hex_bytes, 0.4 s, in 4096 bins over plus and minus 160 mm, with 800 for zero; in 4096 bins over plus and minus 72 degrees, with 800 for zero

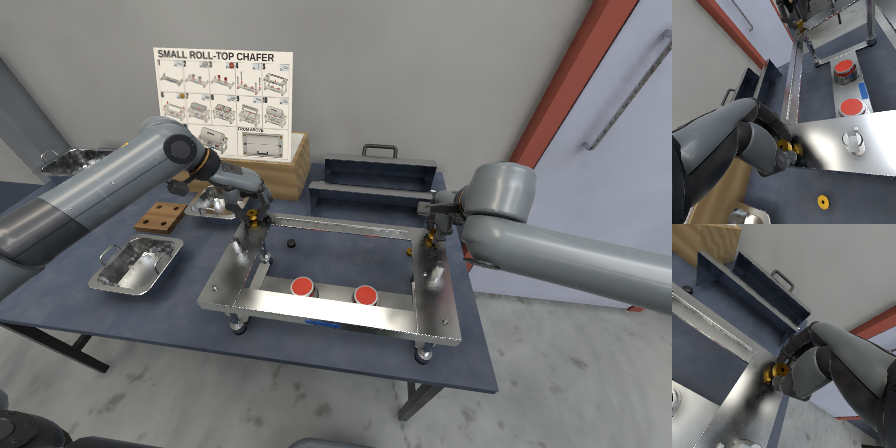R 212 411 380, 0 100 1, 14 -1 99, 18, tips 16 31 123, 25 66 124, 6 64 124, -13 42 57. L -193 416 440, -3 100 -1, -92 -4 -39, 15, tips 19 -31 123, 25 -62 123, 6 -64 124, -13 -40 59. Base. Camera 604, 0 71 70, 100 0 0

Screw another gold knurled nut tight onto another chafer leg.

80D80E7FD7FD7FAAFEF847FF8148028008008008008008007FE80F7F27FF8097FC8027E9B09FD57EC83E8118007F080B8007E680B7FE7E97E97FD800801
